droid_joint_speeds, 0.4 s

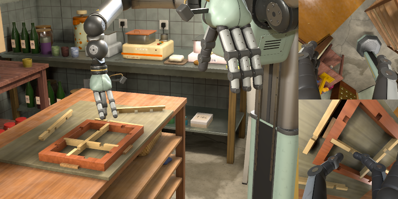R joints 89 57 -105 112 -69 -3 58, 469 -259 95, 1 13 -99, 8 99 13, 21, tips 0 -20 145, 23 102 129, 0 18 147, -23 102 129. L joints -10 141 2 94 -71 48 -161, 452 510 424, 0 0 -100, 0 -100 0, 126, tips 0 76 145, 23 -74 147, 0 -74 147, -23 -74 147. Torso joints 844. Base. Camera 874 1174 628, -36 -88 -31, -92 39 -2

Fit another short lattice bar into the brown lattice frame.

[-0.02, 0.31, 0.00, 0.26, 0.09, -0.15, 0.65, 0.84, 0.000, 0.000, 0.000, 0.000, 0.000, 0.000, 0.000, 0.000, 0.000, 0.000, 0.000, 0.000, 0.00, 0.01, 0.00, -0.01, 0.00, 0.01, -0.01, 0.00, 0.000, 0.000, 0.000, 0.000, 0.000, 0.000, 0.000, 0.000, 0.000, 0.000, 0.000, 0.000, -0.004, 0.000, 0.000, 0.000]
